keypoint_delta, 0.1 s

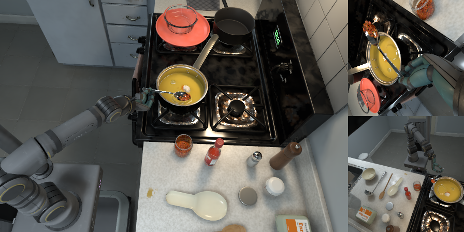R -47 761 534, 34 10 93, 38 89 -24, 0, tips 13 34 104, 20 46 106, 6 45 105. Camera 1833, 5 87 49, 100 -5 0

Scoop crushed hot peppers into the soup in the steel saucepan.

R503500541487496504487497505t499507497i499494498m500498499
